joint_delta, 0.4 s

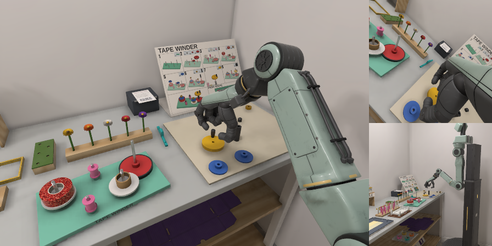R joints -2 -10 135 16 -91 -21, 450 86 130, 0 1 -100, 88 47 1, 23, tips 22 27 129, 23 86 131, 8 53 90, -13 48 80. Torso joints 737. Base. Camera -12 271 483, 82 -18 -54, -21 -98 0

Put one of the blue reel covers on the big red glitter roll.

R671524454575478373498t500501500i500498499m500500498r500500499 B500500500
